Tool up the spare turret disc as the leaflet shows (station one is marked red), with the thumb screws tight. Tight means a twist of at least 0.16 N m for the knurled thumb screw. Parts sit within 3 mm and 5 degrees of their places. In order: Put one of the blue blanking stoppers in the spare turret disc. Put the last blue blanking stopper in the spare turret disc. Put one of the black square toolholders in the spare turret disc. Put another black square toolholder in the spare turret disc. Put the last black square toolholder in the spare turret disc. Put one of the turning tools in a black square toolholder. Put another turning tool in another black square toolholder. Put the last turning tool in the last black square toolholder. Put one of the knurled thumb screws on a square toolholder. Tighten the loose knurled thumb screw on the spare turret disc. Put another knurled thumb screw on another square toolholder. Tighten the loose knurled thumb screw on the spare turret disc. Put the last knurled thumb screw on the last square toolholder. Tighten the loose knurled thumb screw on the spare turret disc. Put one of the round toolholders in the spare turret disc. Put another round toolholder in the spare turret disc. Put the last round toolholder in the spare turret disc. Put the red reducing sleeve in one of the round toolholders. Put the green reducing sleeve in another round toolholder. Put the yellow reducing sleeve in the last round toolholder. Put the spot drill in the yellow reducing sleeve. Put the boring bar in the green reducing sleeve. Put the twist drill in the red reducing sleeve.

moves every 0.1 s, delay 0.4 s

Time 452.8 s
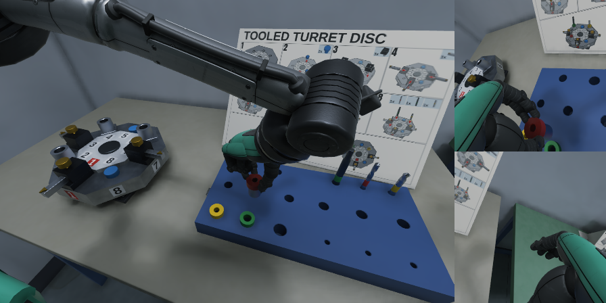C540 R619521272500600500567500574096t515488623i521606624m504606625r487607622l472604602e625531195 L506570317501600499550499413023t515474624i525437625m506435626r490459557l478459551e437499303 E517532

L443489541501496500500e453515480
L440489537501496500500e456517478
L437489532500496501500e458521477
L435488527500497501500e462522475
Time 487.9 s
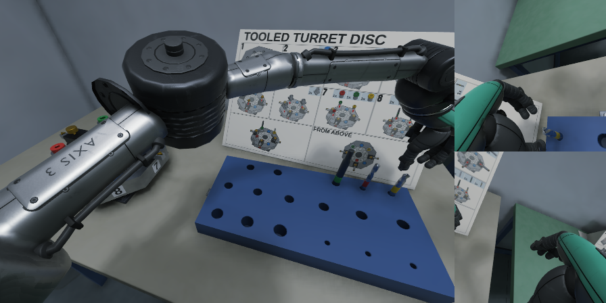C540 R619522272500600500567500574096t515488623i521606624m504606625r487607622l472604602e625531195 L594573322500600499403500477037t515480625i523427625m507427625r490460566l478461559e488522301 E517532

L500522497i500504500e499520505
L500531497t500495500i500504500m500504500e499526505
L500532499t500500499i500501500m500501500e499529504
L500532499t501494499i500503500m500502500e499529502
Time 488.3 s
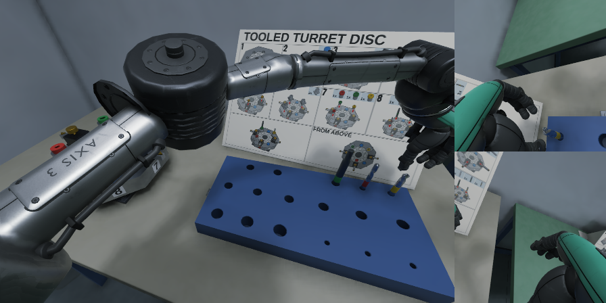C540 R619522272500600500567500574096t515488623i521606624m504606625r487607622l472604602e624531195 L594574322500600500403500478034t515477625i524429625m507428625r490460566l478461559e488524301 E517532

L500530499t500499500i500501500m500501500e500526501
L500518500t500497500e500516500
Lt501491498i499505499m499505499r500499498l501500498
Lt500501500i499500500m500500501r500500501l501500500
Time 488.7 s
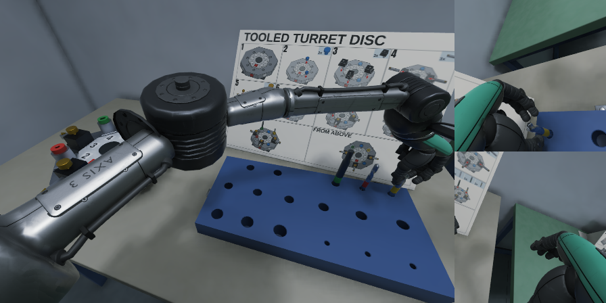C540 R619522272500600500567500574096t515488623i521606624m504606625r487607622l472604602e624531195 L594587321500600500403500478026t515473624i524432625m507432625r490460566l478461559e488535303 E517532

L499500499t500496499i500503500m500502500r500500499l500500499
Lt499506502i501498501m500499501r500500501l500500501
L500500500t500504501
hold
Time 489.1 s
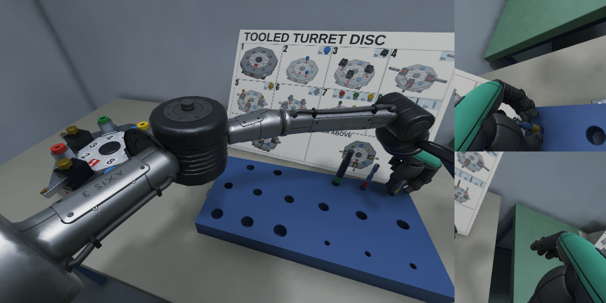C540 R619522272500600500567500574096t515488623i521606624m504606625r487607622l472604602e624531195 L594592322500600500403500477016t516466623i523436625m506435625r490460565l479461558e488539303 E517532

Lt500502500
hold
hold
hold
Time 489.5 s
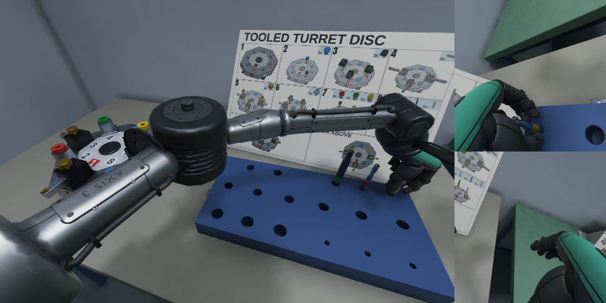C540 R619522272500600500567500574096t515488623i521606624m504606625r487607622l472604602e624531195 L594592322500600500403500477023t515472624i524434626m506434625r490460566l479461559e487539303 E517532

Lt500495500i500506500m500505500
hold
Lt500495500i500507500m500506500
Lt500495500i500507500m500506500
Lt500496500i500506500m500506500
Lt500495500i499507500m500506500
Lt500499499i499502499m500501499
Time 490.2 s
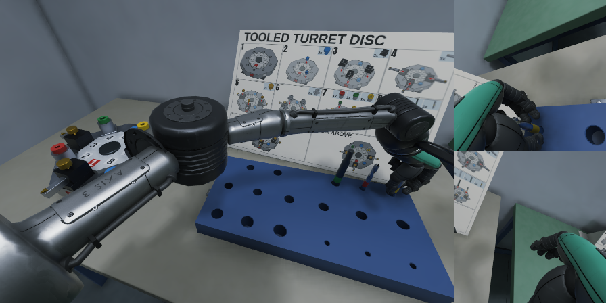C540 R619522272500600500567500574096t515488623i521606624m504606625r487607622l472604602e624531195 L594592321500600500403500477015t515468624i524439626m506438626r490460566l479461559e487539303 E517532

Lt500494498i499503498m500503498r500500499l500500499
Lt500492497i499502498r500500497l500500497
Lm500504498
L500495500t500494499i500502500r500500497
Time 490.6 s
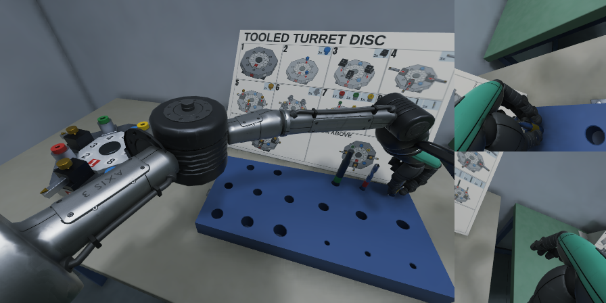C540 R619522272500600500567500574096t515488623i521606624m504606625r487607622l472604602e625531195 L594592321500600500403500477006t515465625i524446626m506443626r490460566l479461559e488539303 E517532

L500488500t500496499i500501500r500500497l501499498
L500481500l501499498
L499476500r500499498
L499471500l500500499
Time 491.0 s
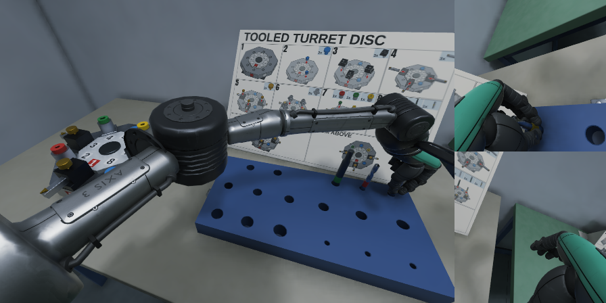C540 R619522272500600500567500574096t515488623i521606624m504606625r487607622l472604602e624531195 L594592321500600500403500477004t515464624i523447625m506443626r490460563l478461557e487539303 E517532

L499469500t500494498i500502499r500499499
L499465500t500493498r500499498l500500499
L499459500m500505498e501479497
L492451502l500499498e496475500
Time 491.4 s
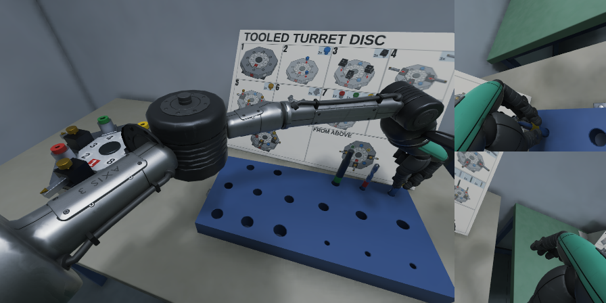C540 R619522272500600500567500574096t515488623i521606624m504606625r487607622l472604602e624531195 L594584322500600500403500477004t516464624i523447625m506443625r490459560l479460555e487535303 E517532

L481445506r499499499e486470504
L466448511e471470511
L452458516
L441474519
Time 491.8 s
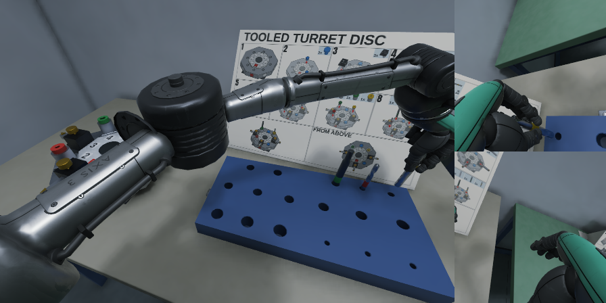C540 R619522272500600500567500574096t515488623i521606624m504606625r487607622l472604602e624531195 L594569322500600500403500478003t516464624i524448625m507443626r490458559l479460553e487528302 E517532

L436484522
L433492522
L432495522500500500500e438506510
L433496522e441507505
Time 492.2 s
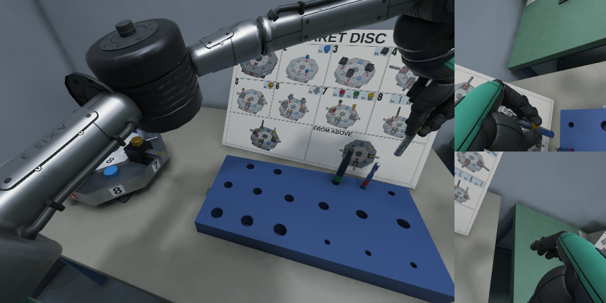C540 R619521272500600500567500574096t515488623i521606624m504606625r487607622l472604602e624531196 L579550326500600501403501477003t516464624i524448625m507443626r490457558l478459552e471518308 E517532

L433496522e444508500
L433498522499501500500e446509496
L433496522e449506492
L433497522
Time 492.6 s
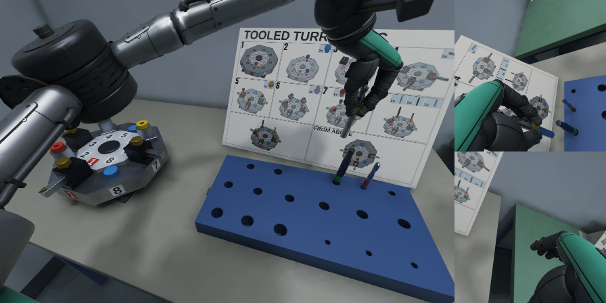C540 R619522272500600500567500574096t515488623i521606624m504606625r487607622l472604602e624531195 L552547335501600501403502477003t516464624i524448625m507443626r489457558l478459552e446521313 E517532

L433496521
L433496522499500500500
L433496522e462508483
L432496523e466505482
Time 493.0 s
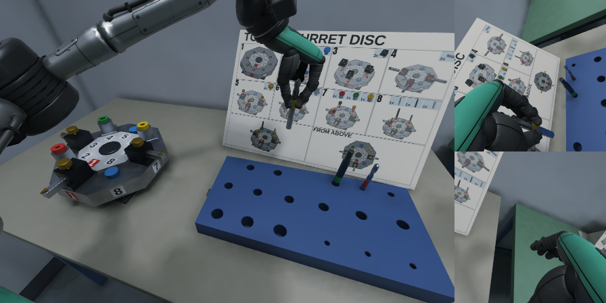C540 R619522272500600500567500574096t515488623i521606624m504606625r487607622l472604602e625531195 L526545344502600501402502478003t516464624i524448625m507443626r489457558l478459552e425524310 E517532

L433496522e472503483
L433495522500500500500
L433495521
L433497522
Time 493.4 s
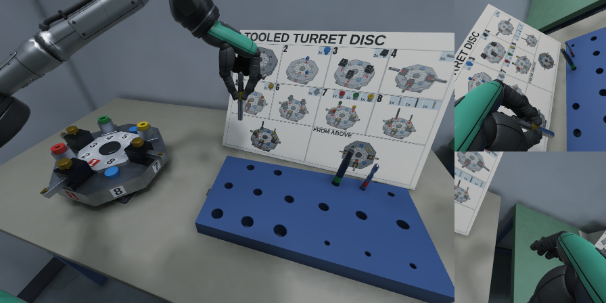C540 R619522272500600500567500574096t515488623i521606624m504606625r487607622l472604602e625531195 L499543352503600501403503478003t516464624i524448625m507443626r489457558l478459552e409527304 E517532

L435495522499500500500
L434496522
L434496522500500500500e496496496
L440504520e498495498
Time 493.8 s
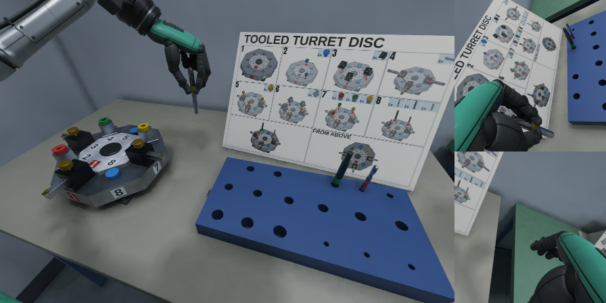C540 R619523272500600500567500574096t515488623i521606624m504606625r487607622l472604602e625531195 L472542361503600501403504478003t516464624i524448625m507443626r489457558l478459552e401530298 E517532

L449519516i500501500m499506497r500500499
L466529511
L483533506
L496524502
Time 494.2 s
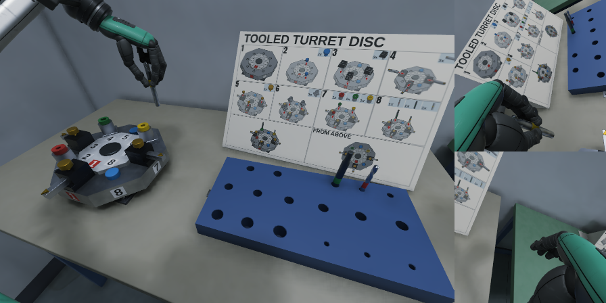C540 R619522272500600500567500574096t515488623i521606624m504606625r487607622l472604602e625531195 L445540370504600501403504478003t516464624i524448625m507443626r489457558l478459552e399529296 E517532

L500512499500500500500
hold
hold
hold
